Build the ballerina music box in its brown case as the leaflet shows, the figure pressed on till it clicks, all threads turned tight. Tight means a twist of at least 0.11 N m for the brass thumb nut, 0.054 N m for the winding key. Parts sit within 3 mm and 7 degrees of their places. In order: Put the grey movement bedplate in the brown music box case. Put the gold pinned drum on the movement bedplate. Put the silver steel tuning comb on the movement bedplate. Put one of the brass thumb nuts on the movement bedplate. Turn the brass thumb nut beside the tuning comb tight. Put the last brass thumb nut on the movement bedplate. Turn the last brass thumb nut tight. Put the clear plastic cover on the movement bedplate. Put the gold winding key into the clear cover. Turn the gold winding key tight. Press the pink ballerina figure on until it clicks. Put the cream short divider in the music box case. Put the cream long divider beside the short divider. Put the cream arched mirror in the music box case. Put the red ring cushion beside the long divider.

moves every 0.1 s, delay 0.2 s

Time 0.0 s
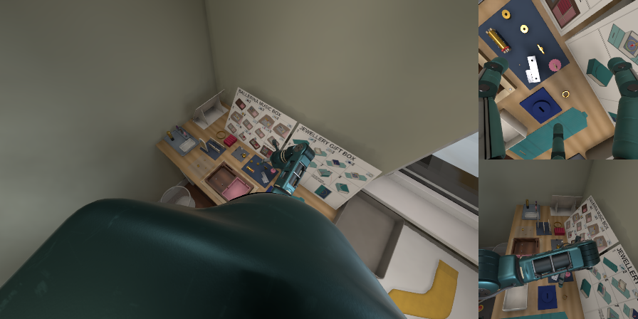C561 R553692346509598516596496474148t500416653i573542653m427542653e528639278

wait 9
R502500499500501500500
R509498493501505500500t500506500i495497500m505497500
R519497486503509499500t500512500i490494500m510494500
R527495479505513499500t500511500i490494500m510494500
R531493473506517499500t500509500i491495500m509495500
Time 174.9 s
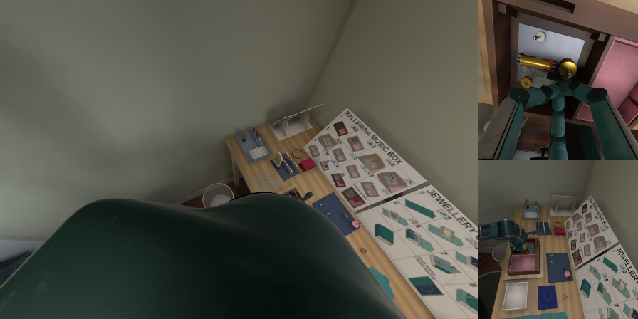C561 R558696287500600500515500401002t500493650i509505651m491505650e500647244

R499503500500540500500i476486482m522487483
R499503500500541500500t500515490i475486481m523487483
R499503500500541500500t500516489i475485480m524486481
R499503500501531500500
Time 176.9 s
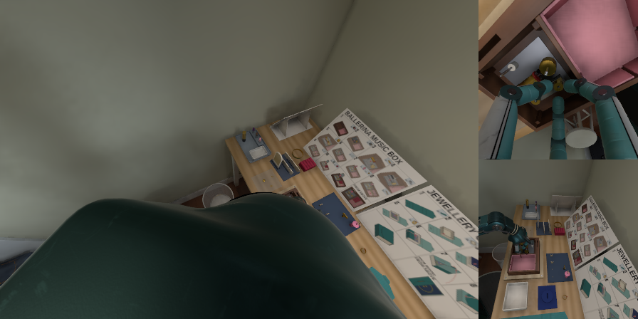C561 R558694286500600500434500425020t500482652i516509652m484509652e492645237

R483482532500488500500
R478489541500481500500
R477494544500476501500
R477498543500473501500
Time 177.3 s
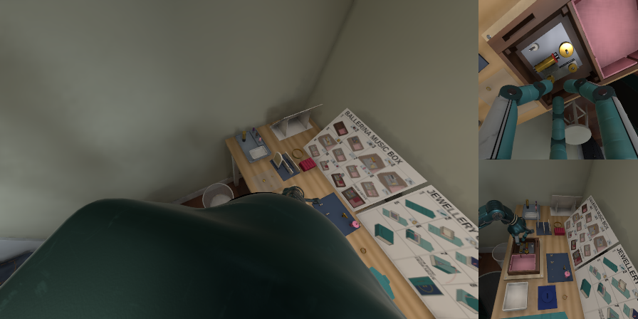C561 R553685296501600500443501417020t500482652i516509652m484509652e496646237

R478501541500473501500
R478505540500473501500
R478508541501474501500
R480512538501478501500
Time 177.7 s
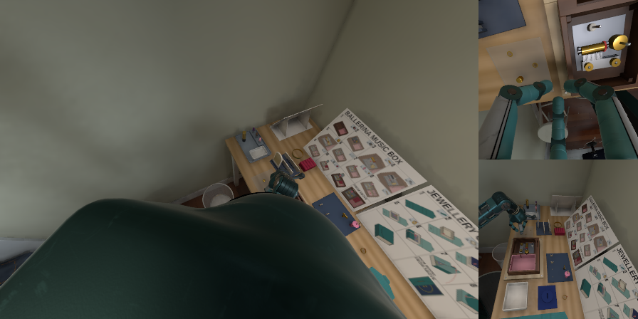C561 R543684313500600499478499402020t500482652i516509652m484509652e504647242

R483515533501484500500
R487517525501490500500
R491516517501495501500
R495510508
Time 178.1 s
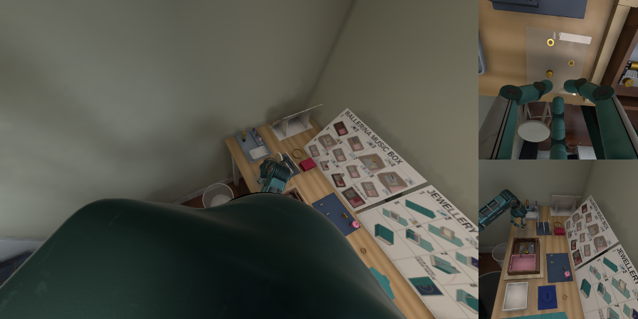C561 R535690328501600499506499400020t500482652i516509652m484509652e509647251

R498504503
hold
R500500500500500500500
R501501499
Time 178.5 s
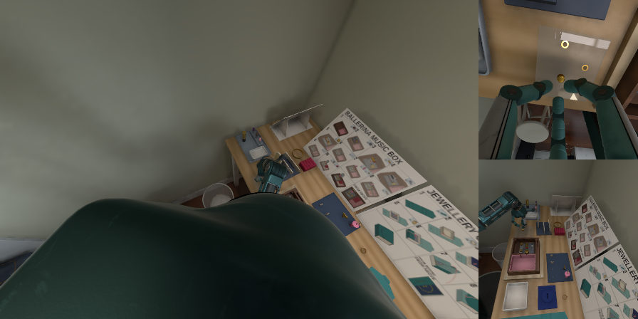C561 R533693331500600500509500400020t500482652i516509652m484509652e510647254

R502506499
R502512498
R502514497
R502513498500501499500
R501511499
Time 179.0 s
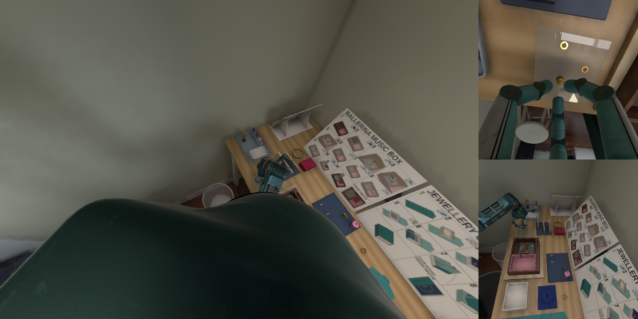C561 R534696331500600500509500400020t500482652i516509652m484509652e510647253

R500510499
R500508499
R500506500
hold
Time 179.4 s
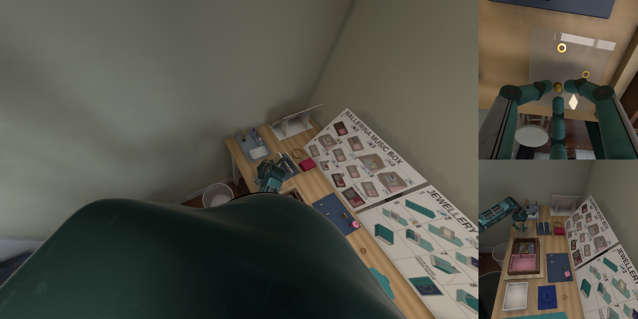C561 R534701330500600500508500400020t500482652i516509652m484509652e510647252

R500501500
hold
hold
Rt500505500i496498500m503498500
hold
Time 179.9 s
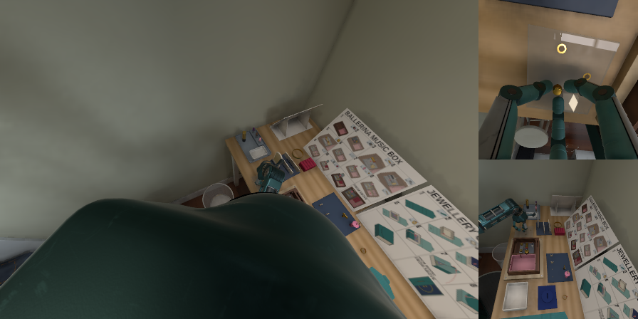C561 R535702330500600500508500400020t500482652i516509652m484509652e510647252

Rt500505500i496498500m503498500
Rt500499500i496497500m504498500
Ri500500499
Ri500500499m504498500
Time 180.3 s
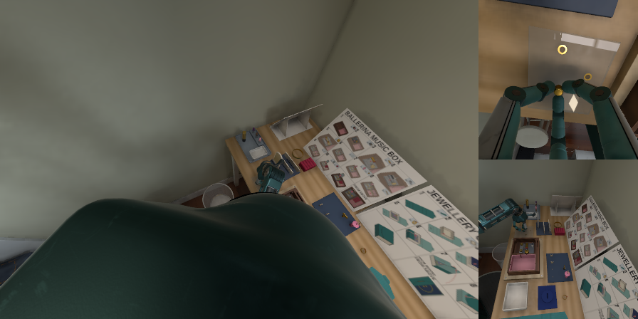C561 R535702330500600500508500400013t500486653i513508653m487508652e510647252

Rm504498500
Rm504498500
Rt500507497i493496497m506496496
Rt500511495i487493493m511494492
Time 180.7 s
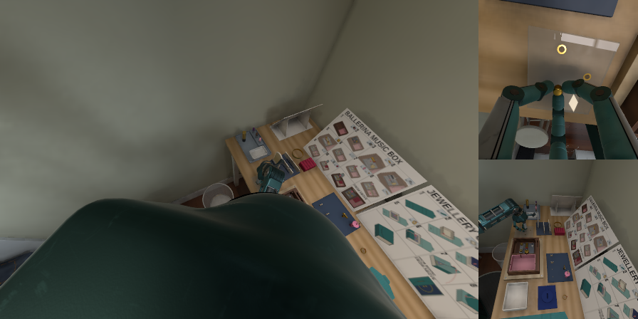C561 R535702330500600500508500400012t500484653i513508652m490506653e510647252

Rt500512494i486492492m512493491
Rt500513494i485491491m514492491
Rt500514492i482490489m516491489
Rt500514493
Rm515491490
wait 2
R500488499504500499500
R501476498508500498500
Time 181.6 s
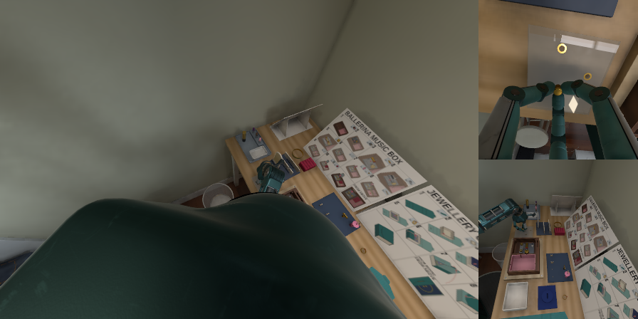C561 R535702330500600500508500400007t500486652i511507651m492504651e510647252

R502467494515500495500
R505463488519500493500t500515492i481490488m516491489
R511462478518500492500t500517491i479488486m518490487
R516465471514500492500t500519489i476487483m520488485
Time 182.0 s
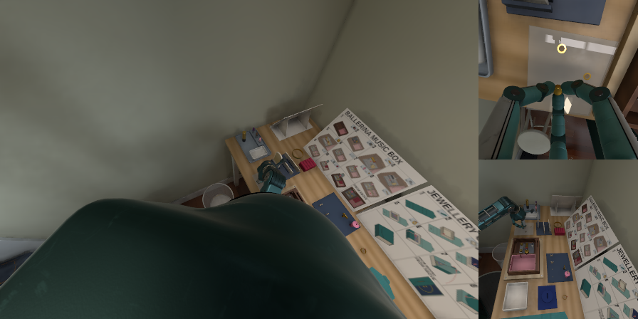C561 R535692329505599515509514401007t500486652i511507651m493504651e507647246

R521474464507500493500t500520489i475486482m521488484
R525483460500501495500i475486482
R526493460492501499500i475486482
R525501462486500503500
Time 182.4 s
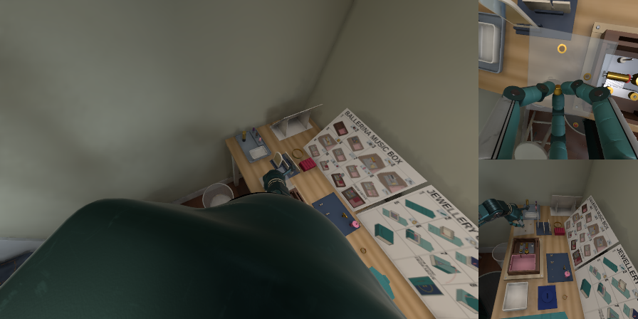C561 R543679317515594531511530405007t500486652i511506651m493504651e497645233

R523507466483500507500
R521511471482500510500
R517512478484500510500
R512512484488500509500
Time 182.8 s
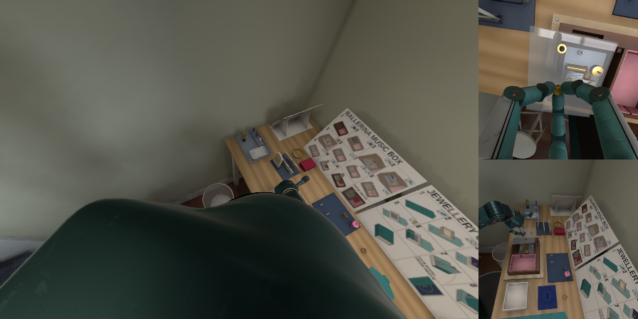C561 R552680301510599514509513401007t500486652i511506651m493504651e496646239

R506508491
R501503496497501502500
R499500499
hold
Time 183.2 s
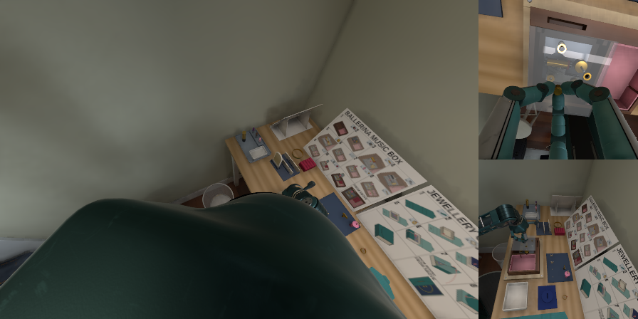C561 R556684295500600501509501400007t500486652i511506651m493504651e504647245

R501500501500500499500
R500502500502500497500t500520488m520489485
R499504499503500495500
R499505499504501494500
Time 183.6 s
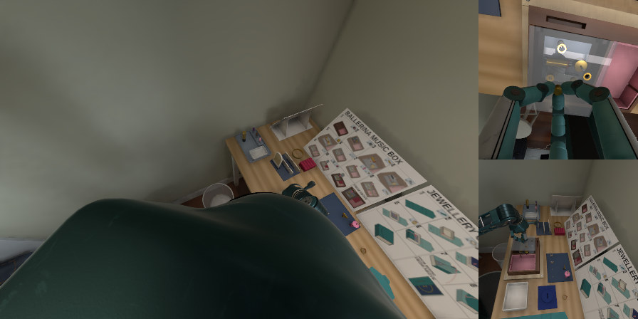C561 R556684295500600500508500400007t500486652i511506651m493504651e504647245

R499505500503501495500
R500506500502501497500
R500506500
R500506500
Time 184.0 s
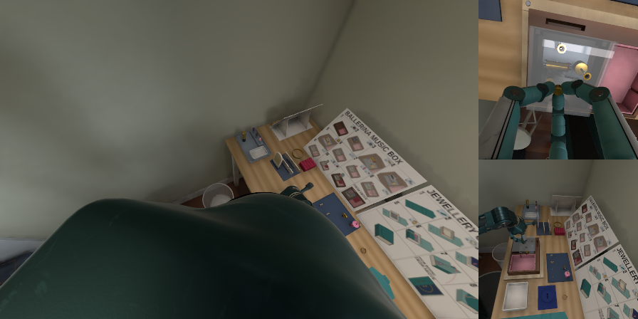C561 R556686295507600505507504400007t500486652i511506651m493504651e499647242

R500505500
R500505500i474487481m520489486
R500505499
R500505500
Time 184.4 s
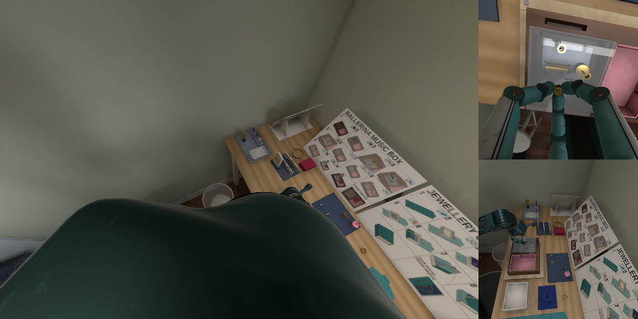C561 R556689295508600505507504400007t500486652i511506651m493504651e498646241

R500505500
R500505500
R500505500
R500499500i474487481m520489486
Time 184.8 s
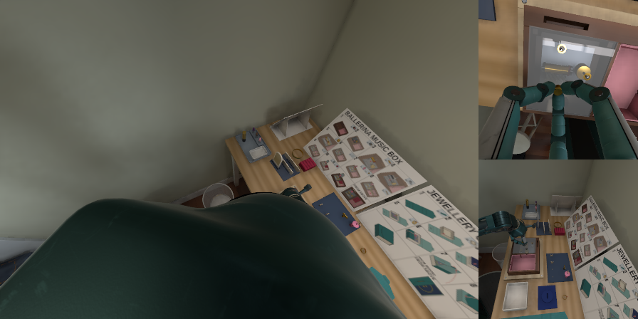C561 R556691295508600505507505400007t500486651i511506651m493504651e497646241

Ri474487481
Ri474487481m520489486
Ri474487481m520489486
Ri474487481
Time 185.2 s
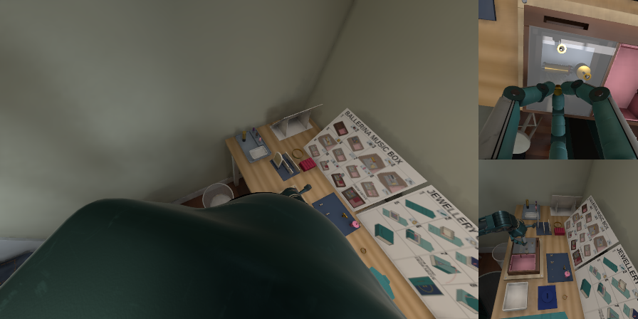C561 R556691295508600505507505400007t500486651i511506651m493504651e497646241

Ri474487481m520489487
R499500499i474487481m519489487
R499500498i474487481
R498500498i474487481
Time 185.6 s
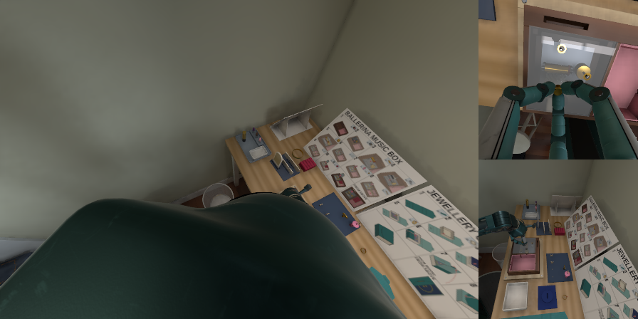C561 R556691295508600505507505400007t500486651i511506651m493504651e497646241

R499500499i474487481
R500500500i474487481
R501500500i474487481
R501500501i474487481
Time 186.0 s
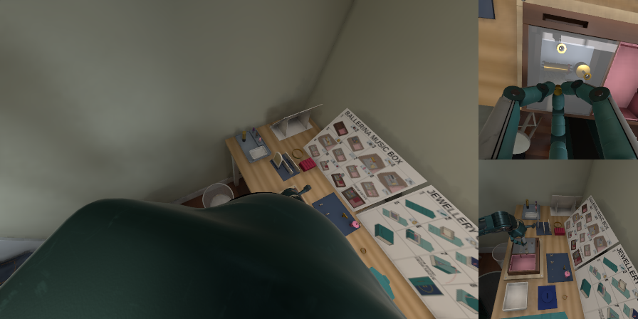C561 R556691294508600505507505400007t500486651i511506651m493504651e497646241

Ri474487481
R499500501i474487481
Ri474487481
R498500500i473487481m519490487
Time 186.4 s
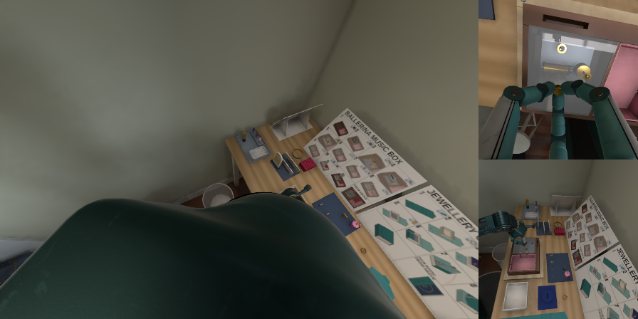C561 R556691295508600505507504400007t500486651i511506651m493504651e497646241

Ri473487481m519490487
R499500499i473487481m519490487
Ri473487481m519490487
R500500499i473487481m519490487
Ri473487480m519490487
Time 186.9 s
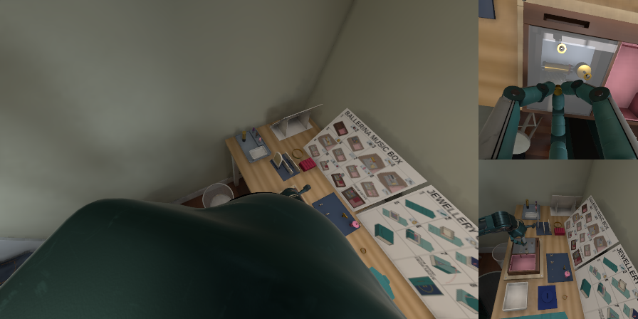C561 R555691295508600505507505400007t500486651i511506651m493504651e496646241

R500500500i473487480m519490487
Ri473487480m519490487
Ri473487480m519490487
Ri473487480m519490487
Ri473487480m519490487
Ri473487480m519490487
R500501500i473487480m519490487
R500503501i473487480m519490487
R500503501i473487480m519490487
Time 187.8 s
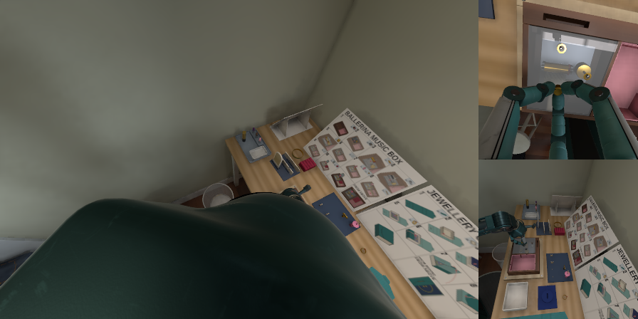C561 R556691295508600505507504400007t500486651i511506651m493504651e497646241

R500503500i473487480m519490487
R500503500i473487480m519490487
Ri473488480m519490487
R500500500i473488480m519490487
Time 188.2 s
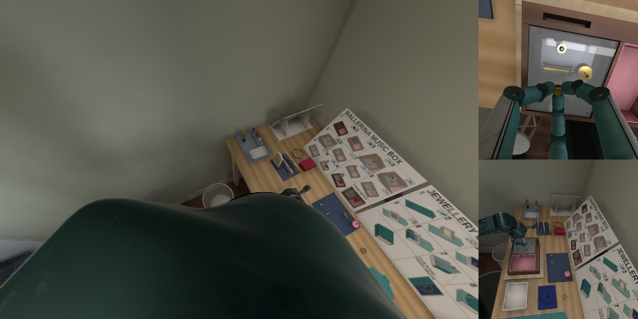C561 R556693295508600505507504400007t500486651i511506651m493504651e497646241

Ri473488480m519490488
Ri473488480m519490488
Ri473488480m519490488
Ri473488480m519490487
Ri473488480m519490487
Rt500517491i476489484m516492490
Rt500507496i489495494m507496496
Rt500499500i500500501m500500501
Rt500499500i501501500m499501500
Rt500499500i501501500m498501500
Rt500499499i501501499m498501499
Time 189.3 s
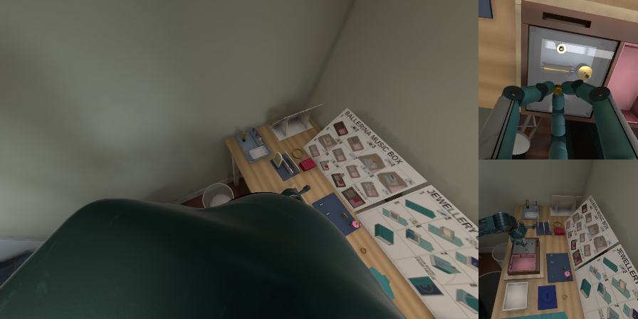C561 R556693295508600505507504400009t500485652i512507652m492504651e497646241

Rt500497499i503502499m497502499
Rt500496499m497502500
Rt500498500m496502500
Rt500500501i501501501m495503501
Rm494503502
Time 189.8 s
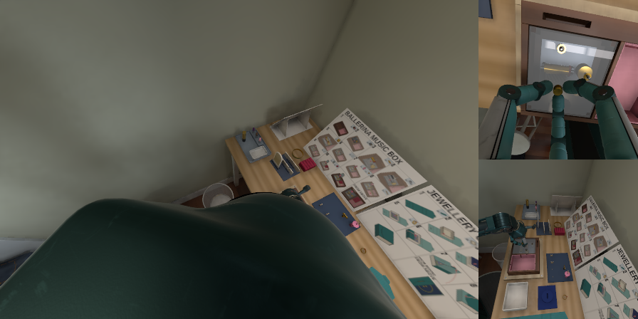C561 R556693295508600505507504400016t500481651i515509651m489506651e497646241

Rm495503502
Rm495503502
hold
Rm495503502
R500500500
R502491499501500499500m495503502
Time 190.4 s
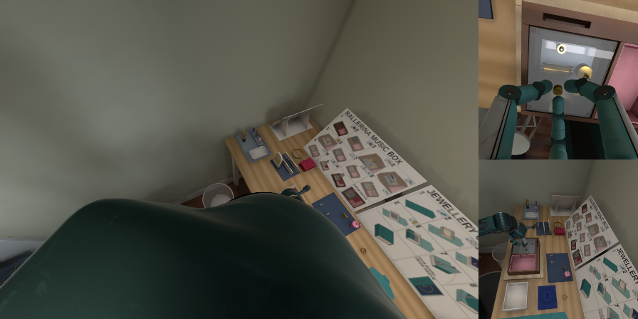C561 R556692295508600505507505400020t500481652i516509652m485509651e497646241

R505479499503500498500
R516477497508503493500t500499500m499500500
R530483495512507487500i501500500m502499499
R537490493515512484500
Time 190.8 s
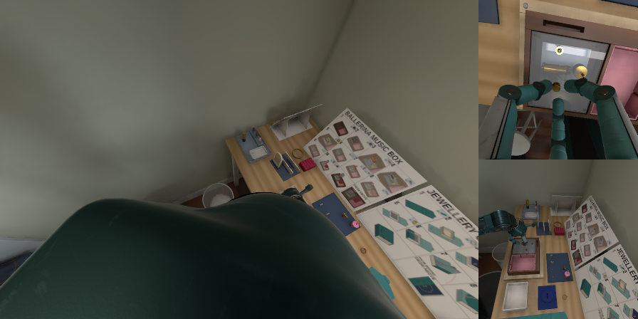C561 R557687295510599508507508401024t500481652i516509652m481511653e497646241

R539493493515516485500
R539496493514520488500m501500500
R541498493512523491500
R542500494510525496500t500499500
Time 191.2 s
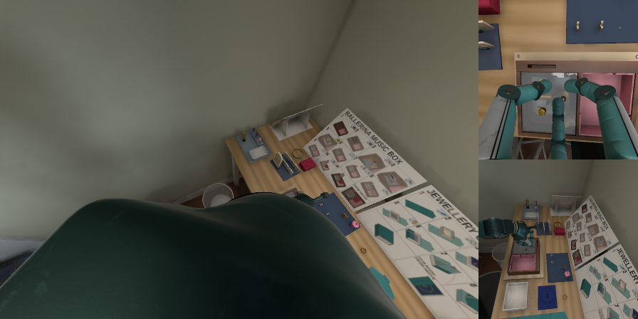C561 R573683292533591524492528404023t500480652i517510652m482510652e491645242

R543500495510525501500
R543501495509526504500
R543502494509526505500
R542503495507525507500
